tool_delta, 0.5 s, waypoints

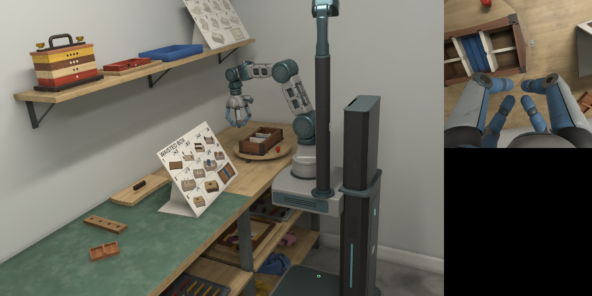R 29 634 2028, 0 100 0, -100 0 -5, 25, tips 0 -24 156, 21 0 155, 0 20 155, -21 0 155. Base. Camera 817, -3 35 94, 100 9 0

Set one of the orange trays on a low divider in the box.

R551638499499500525499t500501500i498500500m500498500r503500500 B500500500
